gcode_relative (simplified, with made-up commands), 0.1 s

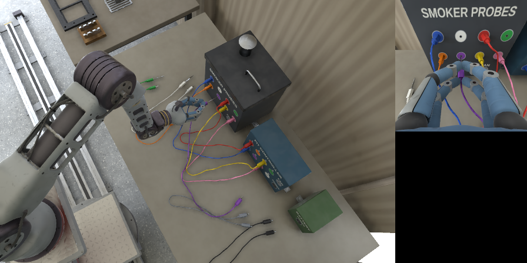R 770 189 125, 94 5 -35, 5 -100 1, 0, tips 19 -4 147, 18 7 148, -18 8 147, -18 -9 147. Base. Camera 538 -224 1175, 15 29 -95, 88 -47 0

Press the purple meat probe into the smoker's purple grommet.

G91 G1 X1.2 Y0.6 Z0.4
